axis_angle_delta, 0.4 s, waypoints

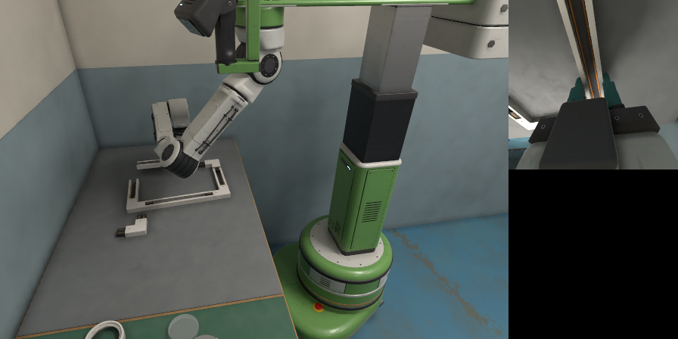R 586 -260 41, 0 0 -100, 3 -100 0, 35. Base. Camera 517 958 718, -16 -84 -52, -98 18 0

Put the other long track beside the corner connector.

position: -0.5 0.0 -2.5; rotation: -0.44 -0.90 0.04 0.2; gripper: 2.5
base: 0.0 0.0 0.0
